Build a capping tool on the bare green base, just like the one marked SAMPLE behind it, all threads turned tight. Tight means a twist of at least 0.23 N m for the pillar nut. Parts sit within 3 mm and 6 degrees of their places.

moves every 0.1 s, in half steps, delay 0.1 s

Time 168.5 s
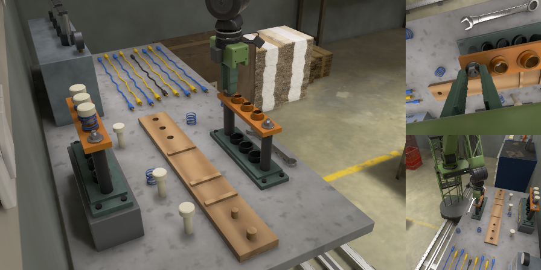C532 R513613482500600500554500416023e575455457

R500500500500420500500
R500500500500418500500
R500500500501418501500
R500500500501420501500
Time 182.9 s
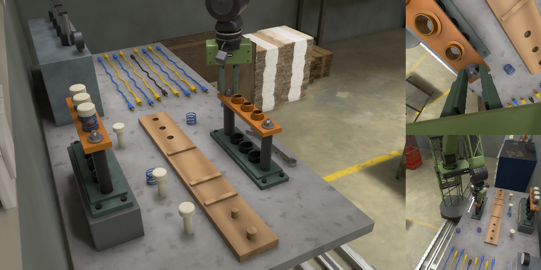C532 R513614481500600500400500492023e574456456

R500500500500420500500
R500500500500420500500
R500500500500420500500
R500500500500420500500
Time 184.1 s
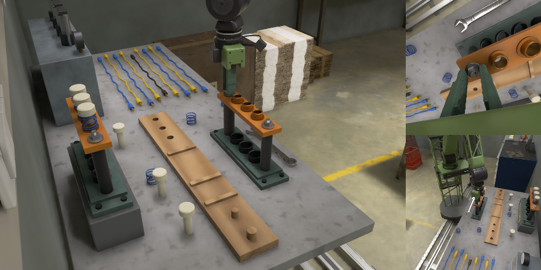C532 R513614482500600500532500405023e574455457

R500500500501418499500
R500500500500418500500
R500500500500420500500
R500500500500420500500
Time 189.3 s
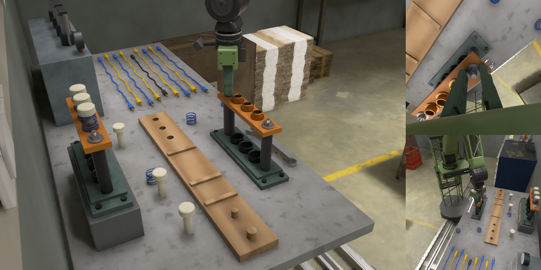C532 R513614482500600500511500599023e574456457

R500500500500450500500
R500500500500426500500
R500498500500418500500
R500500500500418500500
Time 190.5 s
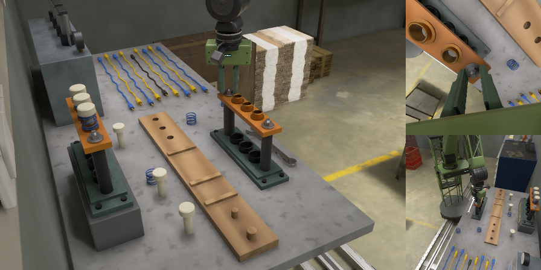C532 R513614482500600500400500507023e574456457

R500500500500420500500
R500500500500420500500
R500500500500420500500
R500500500500420500500
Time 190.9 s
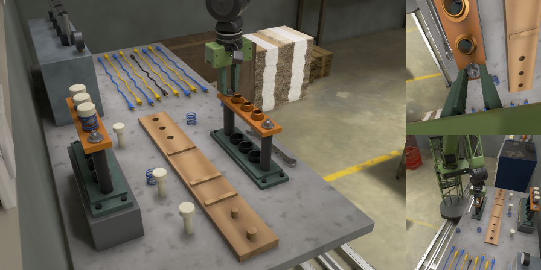C532 R513614482500600500414500448023e574456457

R500500500500420500500
R500500500500420500500
R500500500500418500500
R500500500500418500500
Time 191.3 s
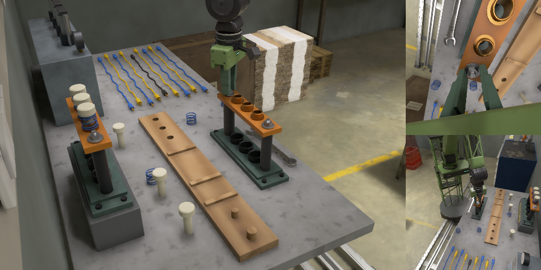C532 R513614482500600500459500409023e574456457

R500500500501420499500
R500500500501420499500
R500500500500420500500
R500500500500420500500
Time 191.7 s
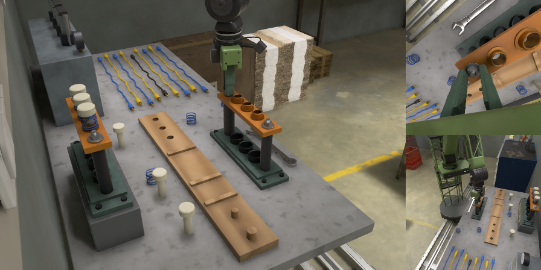C532 R513614481500600500519500402023e574456457

R500500500500420500500
R500500500500418500500
R500500500500422500477
R500500500500450500500
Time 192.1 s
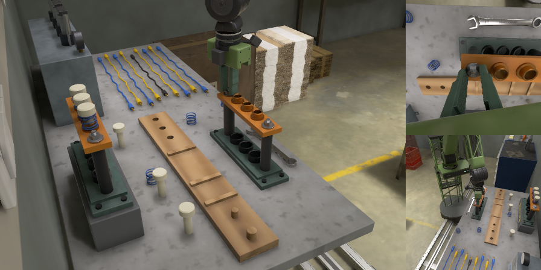C532 R513614482500600500571500430023e574456457

R500502500500482500500
hold
hold
hold
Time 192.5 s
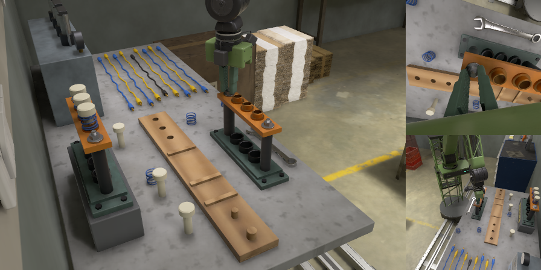C532 R513614481500600500581500441016e574456457

hold
R500502500500534500500
R500502500500568500500
R500502500500580500500
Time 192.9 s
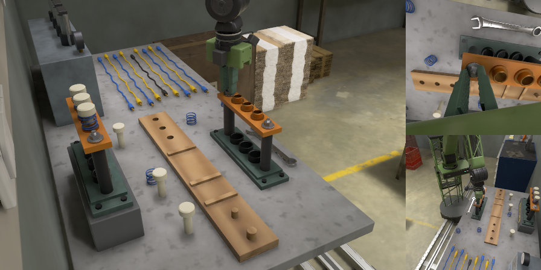C532 R513614481500600500570500428016e574456457

R500502500500582500500
R500502500500582500500
R500502500500582500500
R500502500500582500500
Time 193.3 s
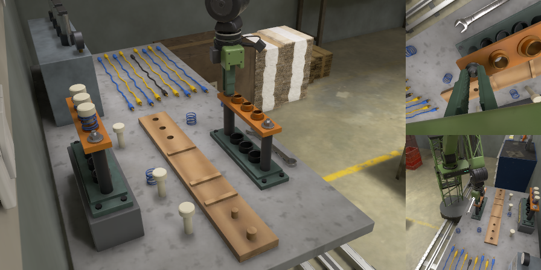C532 R513614482500600500517500401016e574456457

R501502499500582500500
R501502499500582500500
R501502499500582500500
R501502499500582500500
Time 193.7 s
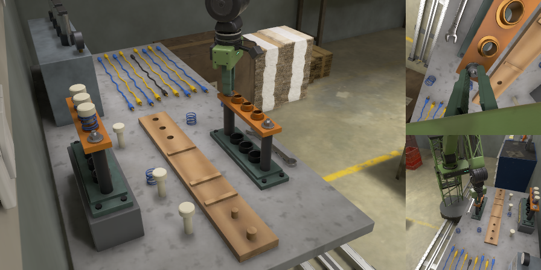C532 R513614482500600500457500410016e574456457

R501502499500580500500
R500502497500580500500
R500502497500582500500
R500500497500582500500
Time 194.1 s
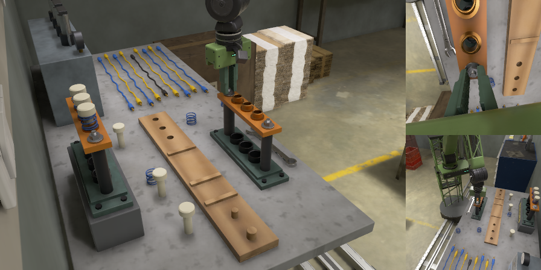C532 R513614482500600500417500444016e574456457

R500500497500582500500
R500500497500582500500
R500500497499584501500
R498500496499584501500
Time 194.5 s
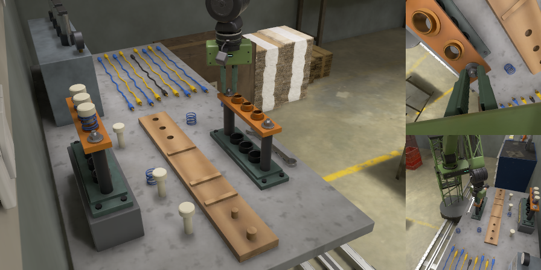C532 R513615482500600501400500500016e574456457

R498500496500584500500
R497500497500572500500
R499500499499540501500
R500502500499514501500
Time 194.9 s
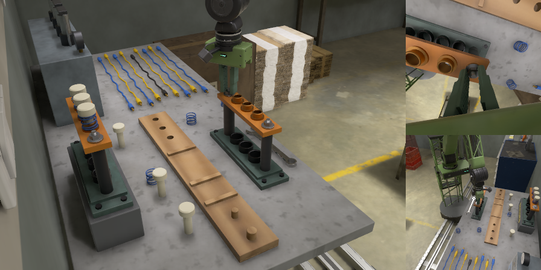C532 R513614481500600500418500557018e574456457

hold
hold
R500502500500502500510
R500502500500502500507
hold
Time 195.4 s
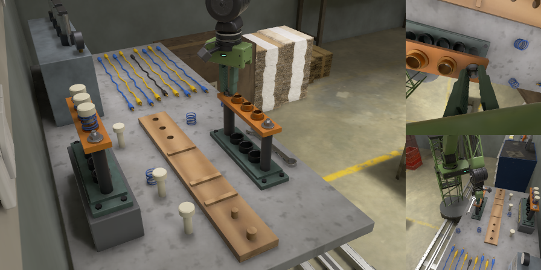C532 R513615481500600500419500559019e574456457

hold
R500492500500500500521
R500476500
R496462496500496500500
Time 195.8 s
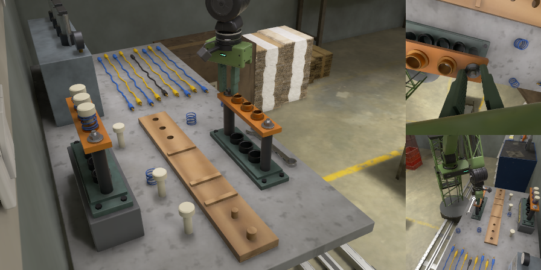C532 R513614482500600500420500560025e574456457

R484456485500490500500
R466466472500484500500
R447486454500478500500
R432510441500476500500
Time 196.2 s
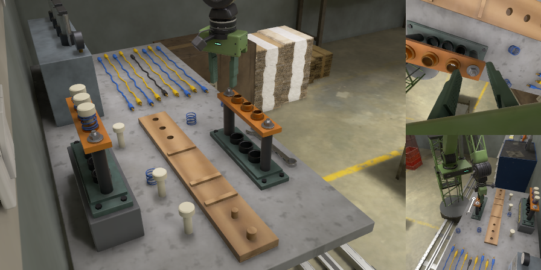C532 R510606478500600500416500554046e577452453

R428528434501474499500
R426536435500474500500
R425540434499474501500
R426544435500474500500
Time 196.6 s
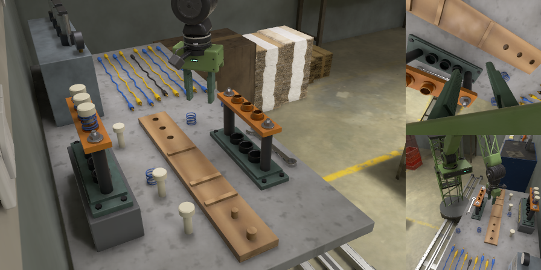C532 R493611463500600500406500535046e566459445

R428544434500472500500
R428544437499472501500
R431548439499474501500
R434554439500474500500
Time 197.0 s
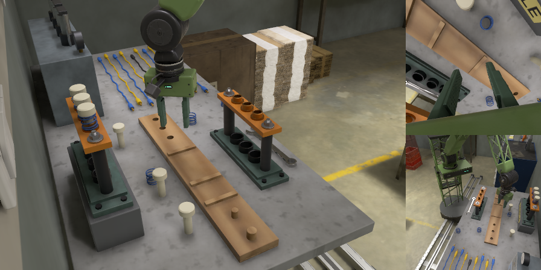C532 R479620451501600500402501517046e553469438

R440560445501474501500
R450564457500476503500
R466562472499480501500
R481554482499486501500
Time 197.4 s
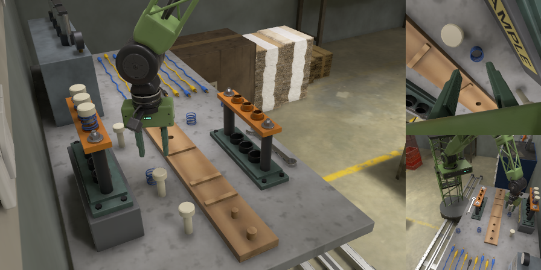C532 R465634438501600500400501496046e541481431

R493538493499492501500
R499524499
hold
R500504500
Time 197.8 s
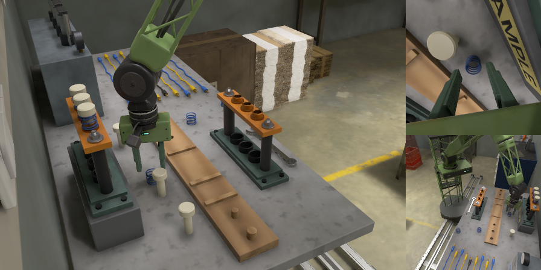C532 R464641437500600500400500491046e535488430

hold
hold
R500502500
R500506500
R500510500
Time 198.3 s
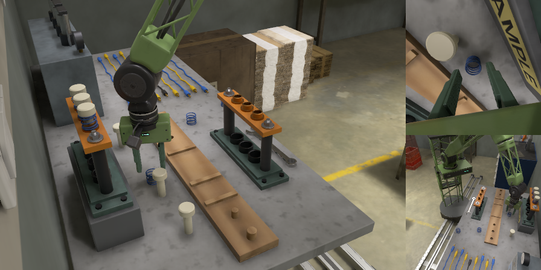C532 R464642437500600500400500491046e535488430

R500512500
R500512500
R500512500
R500510500
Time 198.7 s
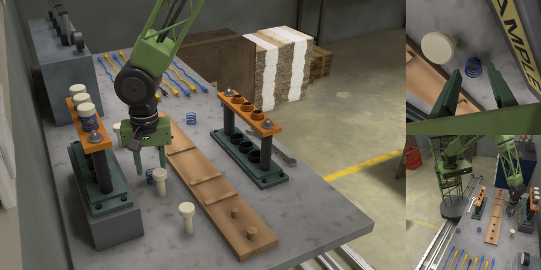C532 R463644437500600500400500491046e534490430

R500510500
R500510500
R500512500
R500512500
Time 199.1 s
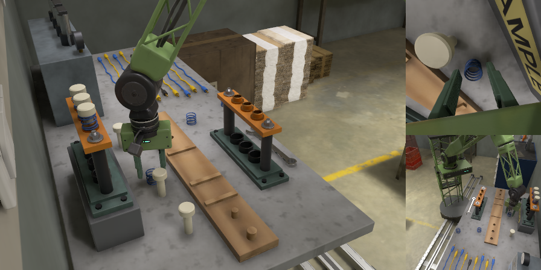C532 R464647437500600500400500491046e533491430

R500510500500500500476
R500506500
R500504500
hold
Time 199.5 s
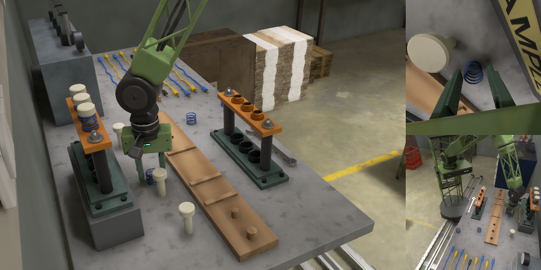C532 R464649437500600500400500491036e532492430

hold
hold
hold
R500484500
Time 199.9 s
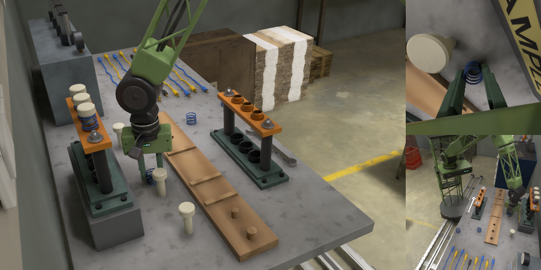C532 R464649437500600500400500491030e532493430

R503464500
R519440503
R537426507
R557422512
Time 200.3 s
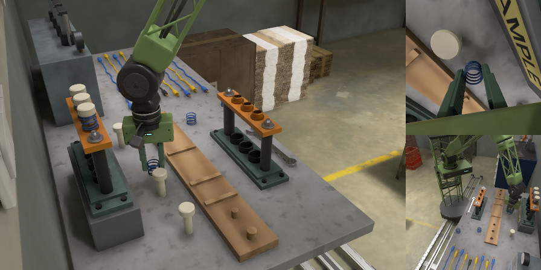C532 R466640437500600500400500491030e536487430

R570428512
R579436515
R583440516
R586444516
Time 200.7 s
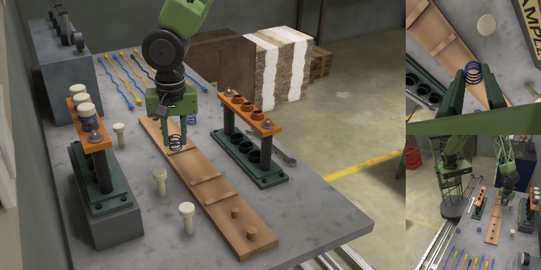C532 R481625440499600500400499491030e550471432

R587448517501500499500
R587448517
R588448516
R588448516
